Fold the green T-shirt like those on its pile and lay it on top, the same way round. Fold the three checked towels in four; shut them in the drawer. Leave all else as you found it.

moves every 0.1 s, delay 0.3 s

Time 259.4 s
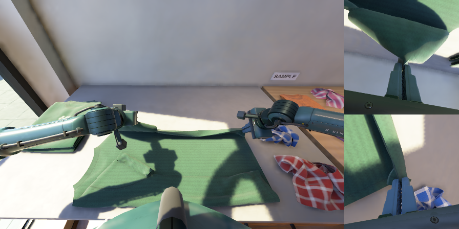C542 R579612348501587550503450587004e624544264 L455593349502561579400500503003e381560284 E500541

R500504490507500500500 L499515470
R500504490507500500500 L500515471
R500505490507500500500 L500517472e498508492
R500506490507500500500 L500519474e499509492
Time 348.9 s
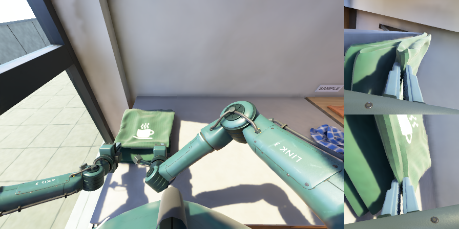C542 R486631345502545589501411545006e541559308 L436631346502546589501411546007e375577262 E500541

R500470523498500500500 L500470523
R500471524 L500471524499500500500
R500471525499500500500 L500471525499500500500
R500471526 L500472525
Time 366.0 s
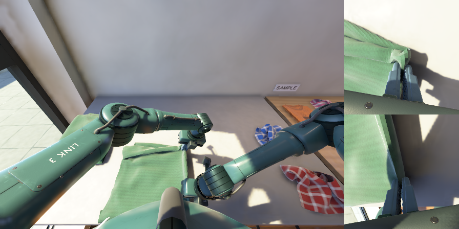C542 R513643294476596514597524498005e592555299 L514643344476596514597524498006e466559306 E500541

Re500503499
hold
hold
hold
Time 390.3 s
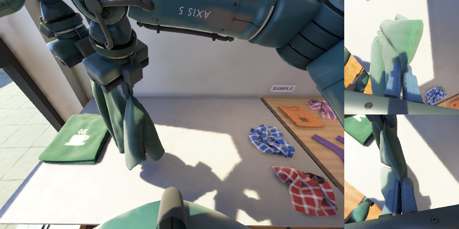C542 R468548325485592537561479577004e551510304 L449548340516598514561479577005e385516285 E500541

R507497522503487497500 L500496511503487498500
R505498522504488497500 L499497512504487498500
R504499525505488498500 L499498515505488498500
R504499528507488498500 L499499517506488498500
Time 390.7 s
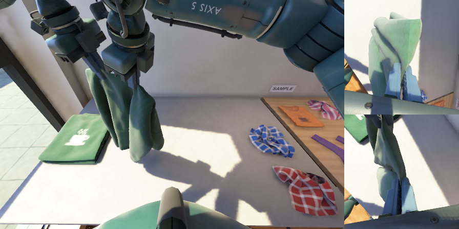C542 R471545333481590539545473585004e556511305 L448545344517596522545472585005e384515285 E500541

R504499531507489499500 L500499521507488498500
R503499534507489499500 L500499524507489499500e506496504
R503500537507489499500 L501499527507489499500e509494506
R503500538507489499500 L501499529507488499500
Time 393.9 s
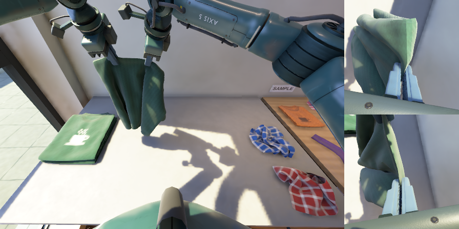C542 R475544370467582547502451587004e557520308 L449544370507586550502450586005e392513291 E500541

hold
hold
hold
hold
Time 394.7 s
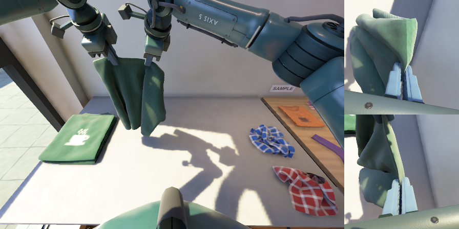C542 R475544370467582547502451587004e557520308 L449544370507586550502450586005e392513291 E500541

hold
hold
hold
hold
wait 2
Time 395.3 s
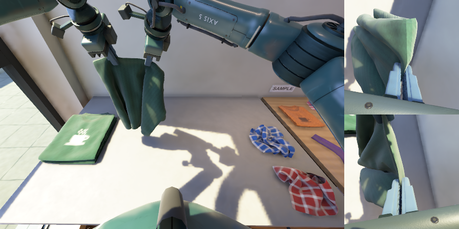C542 R475544370467582547502451587004e557520308 L449544370507586550502450586005e392513291 E500541

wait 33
R498499493498503500500 L498499496498502501500
R496499485496505501500 L496499491497505501500
R492499476495508501500 L493499486495508501500
R490499471493511501500 L492499482493511501500
R489499468492512501500 L492499481491512502500
R490499469492512502500 L492500481491512502500
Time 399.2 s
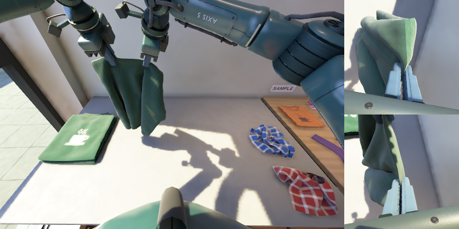C542 R474544366469583546507454588004e556519307 L448544367508588547507452588005e392513291 E500541

R490499471492512502500 L492500483492512502500
R489500472491512502500 L492500484492513501500e496499496
R489500474491512502500 L493501485491513501500
R489500477492512502500 L493501487491512502500
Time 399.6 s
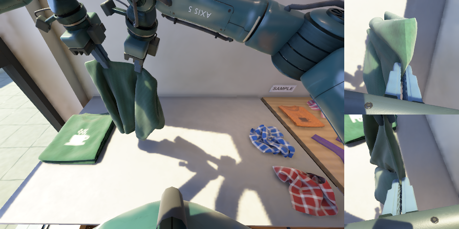C542 R469544352475588541526465590004e552515306 L444543359513594533526465590005e388514288 E500541

R489500480492512504500 L493501489492511505500
R487500481492511506500 L493500490492511507500
R487500483492510507500 L493501491492511508500
R487501484492510508500 L493501492492510508500
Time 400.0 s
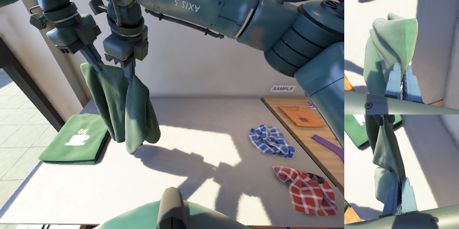C542 R465544343478591536541475588004e549513306 L441544354515597520540476588005e388514287 E500541

R487501484492510508500 L492502493492510507500
R487502484492510508500 L492502493492510507500
R486502485492510508500 L492502493493511508500
R486502486492510508500 L493502494493511509500e510491503
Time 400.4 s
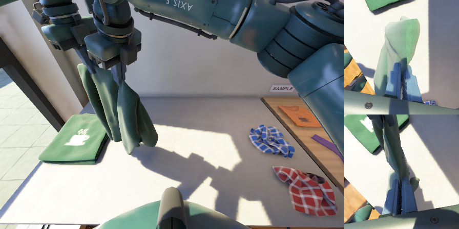C542 R458544335473592528557492582004e545514306 L437544350505600506557493582005e391513290 E500541

R486502487492510508500 L493503494492510508500e511486501
R487502488492510508500 L493502494492510508500e511486501
R486502488492510508500 L493502494493510508500e510488501
R486502488493510508500 L493503495493511508500e511488501
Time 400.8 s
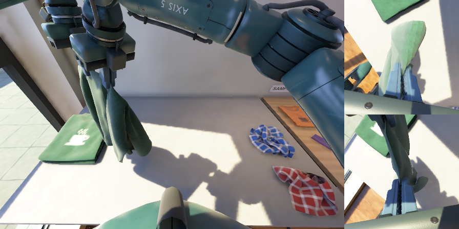C542 R452545329466591522569508572004e544516306 L434545348493600495569509572005e395510291 E500541

R486503488493510508500 L493503495492511508500e512488501
R487503489492510508500 L494503495492510508500e513489502
R487503490492510508500 L495503495492510508500e512491502
R486503490492510508500 L495503495492510508500e511493502
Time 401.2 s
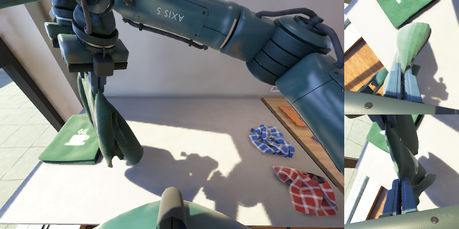C542 R447546325458589518577524560004e542518307 L431547345480597486577524559005e400505292 E500541

R486503490492511508500 L495503495493511508500e511492502
R487504491492511508500 L495503495493511508500e511492501
R487504491494510508500 L496503495494511508500e510493501
R486504491495510509500 L496503495495510509500
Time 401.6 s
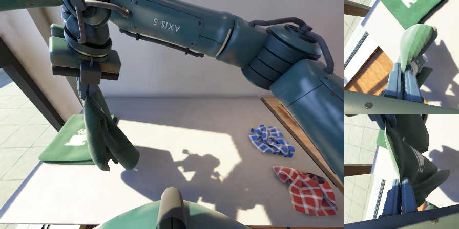C542 R441548320451586515581539544004e541521307 L428548343467592479581539544005e404501293 E500541

R485504491496510510500 L496504495496510510500
R484505492497511510500 L496505495497511510500
R484506492498511510500 L497507495497511510500
R484506491498511510500e495500499 L497507494498511510500
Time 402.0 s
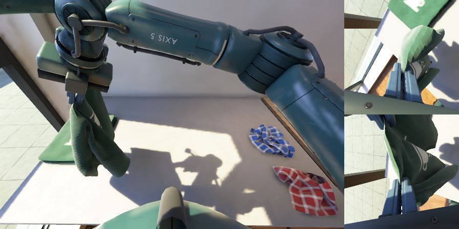C542 R435549317444581517581550530004e541523308 L427549342454586478580551531005e407499293 E500541

R485508493498511510500 L497508495498511510500
R486509494498511510500 L497509496498511510500
R488511495498511510500 L497511497498511510500
R490511496498510510500 L497512498498510509500
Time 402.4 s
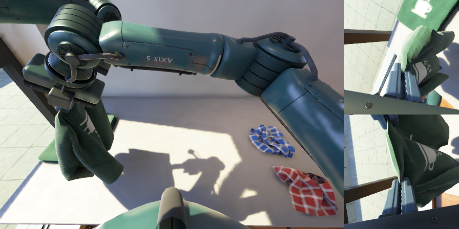C542 R429552314436573524577562516004e539524308 L425552339439578484576563516005e408499293 E500541

R494507498498506507500 L498508498498507506500
L500502499e503497500
R500500500
hold
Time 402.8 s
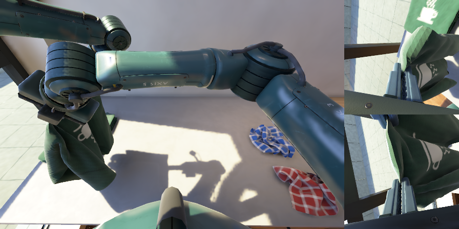C542 R424557312430564533568573503004e537528308 L424557338427568493568573503005e410499294 E500541

hold
hold
R501501500500501500500 L500501500
R501508500499503503500 L500509501500503503500
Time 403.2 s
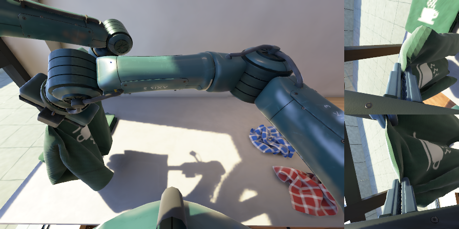C542 R424557312430563533568573503004e537528308 L424557338427568493568574502005e410499294 E500541

R501517500499505505500 L501518501500505505500
R505526500499504503500 L506526501
R511530499e508514503 L512530501
R520529499500500498500e516510504 L520529500500500498500
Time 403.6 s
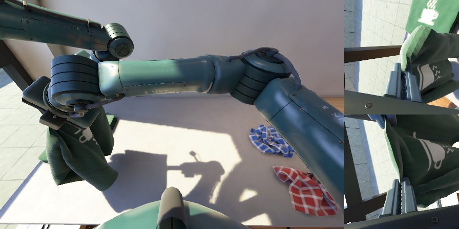C542 R424559313429562534566575500004e537529308 L424559338425566495566575501005e410499295 E500541

R527525499500500496500e520507504 L526525500500501496500
R530522499499500495500e521505503 L530522500500501495500
R530523499499500495500e522505503 L531522500499500494500e518511511
R529522500500500495500 L530522500500500494500
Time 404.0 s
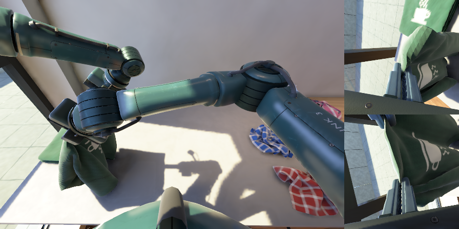C542 R430571312430562536566575499004e541535309 L430571338425566496566575500005e415505299 E500541

R529524499500500494500 L529523500500500494500
R528525499500500494500 L528525500500500494500
R527525500500500494500e517504500 L527524501500500494500
R526525500499500494500e517504500 L527525500500500494500
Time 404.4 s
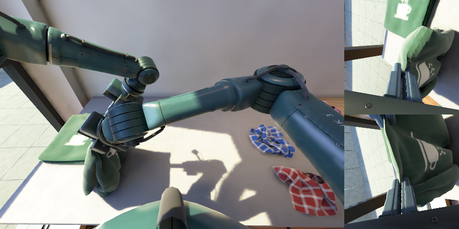C542 R444581312436568536572569499004e552538311 L444582338431572496572569499005e423511305 E500541

R527525499499500494500e516504499 L527525500500500494500
R527525499500500494500 L527525500500501494500
R527525499500500494500 L527525500500501494500
R527525499500500494500 L527524501500500494500e515514505
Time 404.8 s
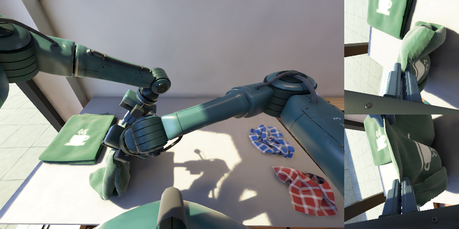C542 R454591312441573535577564498004e558540311 L454591338436577496577564499005e428516308 E500541

R527525499500501493500 L527525501500500494500e516513504
R527524500500501493500 L527524501500500494500
R527525499499500493500e513504497 L527525500500500493500
R528525499499500493500e513502497 L527524500501500493500
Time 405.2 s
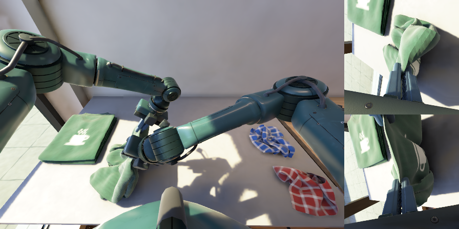C542 R465601311447577536582557499004e566543310 L466601338443582496582557498005e435523311 E500541

R528525499500500493500e515504497 L527524500501500493500
R528525499500500493500e514507496 L528525501500500493500
R527524500500500493500e512506496 L528524501500500493500
R527524500500500493500e512503497 L528524500501501493500
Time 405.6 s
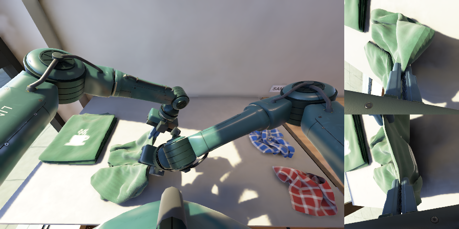C542 R477612311455582535587549498004e571545308 L477612338451587496587549499005e442530312 E500541

R528524499499500493500e511504496 L527524500501501493500
R528524499499500493500e512504496 L527524501500500493500
R528524499500500492500e510506496 L528524501500500492500
R528525499500500492500e508507496 L529524501501500491500
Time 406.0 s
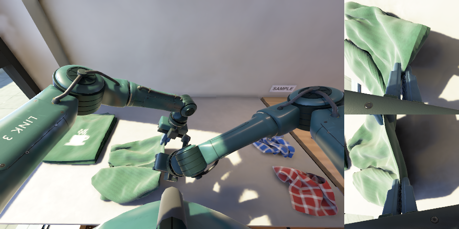C542 R490623311464587535592539498004e578548306 L490623337460592496592540498005e450540312 E500541

R529524499500500492500e508505496 L528523501501500491500
R528524499500500492500e506504497 L528524500501500492500
R527524499500500492500 L527525500500500492500
R524522499499500493500 L524522501500500493500
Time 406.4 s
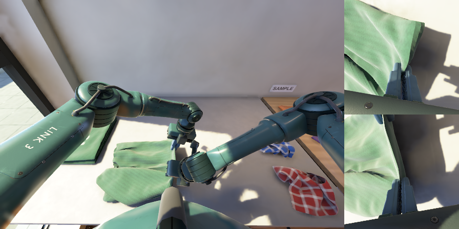C542 R502633311474590535596529498004e583550304 L502633337471596495596529498005e457548311 E500541

R521520499499500494500 L520520501501500494500
R516515499500500495500 L515515501501500495500
R510510499500500496500e503508497 L510511501501500496500
R505505499 L505505501
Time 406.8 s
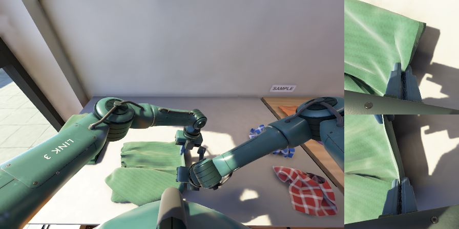C542 R511642310482592535598520498004e585552303 L511642337480598495598520498005e462555308 E500541

R502502499
L500500501
hold
hold
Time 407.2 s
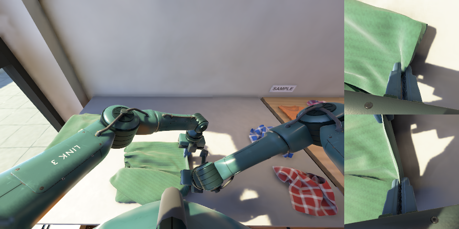C542 R515646310486593534599516498004e586556302 L515646337484599495599516498005e465559306 E500541

R499500500500500500510 L500500500500500499510
R499499500500500500517 L500500500500500499516
R498499501 L499499499
R498498501500501500519 L500499499500500500514
R499498501 L500498499
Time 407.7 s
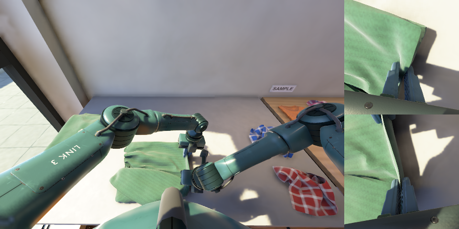C542 R515646310486593534599516498014e586556302 L515646337485599495599515498020e464559306 E500541

R500495500500500500507 L501496500499501500506
R501483497 L501484503
R501472493e506481501 L501473506500500500500
R500472494498500499500 L500472508502500499500
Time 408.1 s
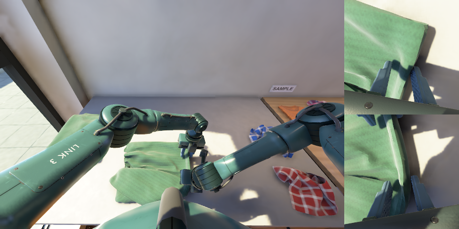C542 R514645310486593534599516497036e586555302 L515645337485599495599515498036e464559306 E500541

R498479497497500498500 L498478509503500498500
R494484499496499497500 L495483511504500498500
R490485499495499497500 L492485512505500497500e485483506
R486486500495500497500 L488486511505501497500
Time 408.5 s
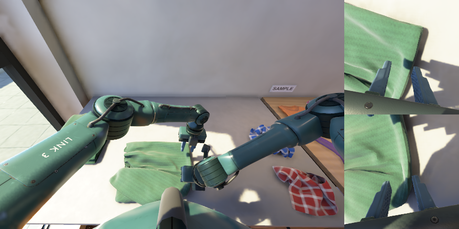C542 R514634308487594532599514497036e587548303 L515635340486599497599514498036e461552309 E500541

R483487500495500497500 L484486511505501497500
R479488500495500497500 L481488512505500498500
R475489500495500498497e474492509 L477488513505500498500
R471489499495499498497e470493509 L474490512505500497500
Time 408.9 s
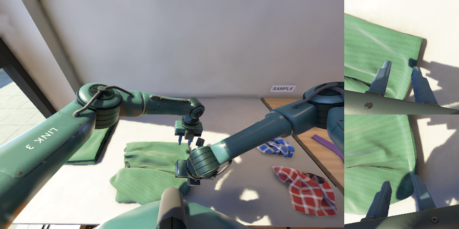C542 R509629308491596526599510497036e581543306 L510629345490599505600510498036e453546311 E500541

R467490500496499497500 L470490513505500497500
R464492500496499497500 L467492513505500498500
R461493500495500498500 L464493514505501498497
R457494500495500498500 L461494514505501497500e463489496
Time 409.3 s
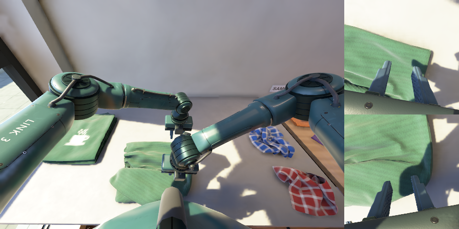C542 R497624308494598519600506497033e569541309 L500625350494599512600506499036e441541313 E500541

R454495501495500497500 L459495515505500497500e464489494
R455497500496500497500 L459496514505500498500
R460498500497499498500 L463498512504500498500
R469499501498499499500 L471499509503500499500
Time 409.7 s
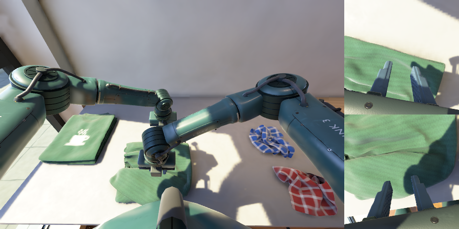C542 R479621308498599511600502497033e551542311 L484622357498598519600502498033e426536312 E500541

R477500501498500500500 L479500506502500499500
R488500501 L490500503
L496500501
R500500500
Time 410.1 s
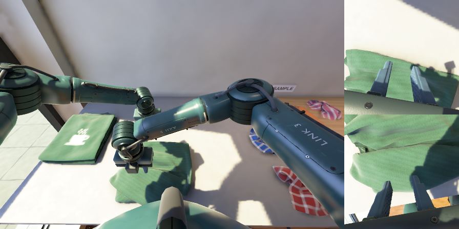C542 R466620308501600508600499498033e540544310 L472621360501597523600500498033e417535310 E500541

hold
B500501500
B500504500
B500510500
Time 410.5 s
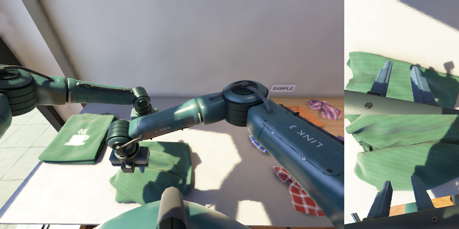C542 R464620308500600507600500497033e537545309 L470621361501597524600499498033e414535309 E500541

B500517500
B500524501
B500529501
B500533501
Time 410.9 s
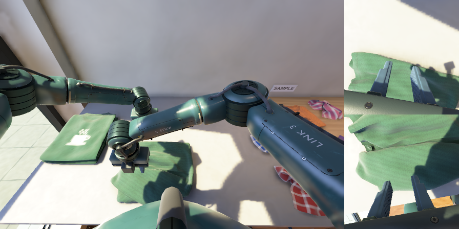C542 R464620308500600507600500497033e537545309 L470621361501597524600500498033e414535309 E500541

B500534500
B500535500
B500533500
B500531501
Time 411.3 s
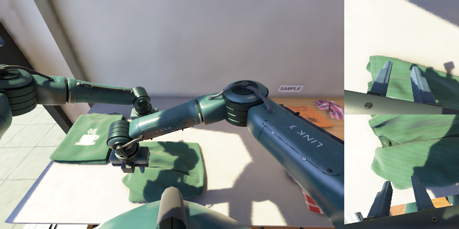C542 R464620308500600507600500497033e539545309 L470621361501597524600499498033e416535309 E500541

B500526501
B499520500
B499512500
B500505500
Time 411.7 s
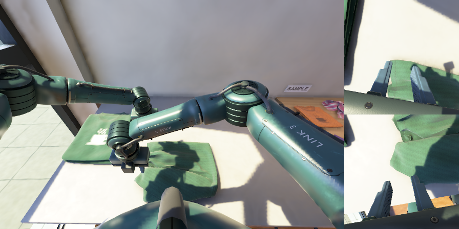C542 R464620308500600507600500497033e537545309 L471621361501597524600499498033e414535309 E500541

hold
hold
hold
hold
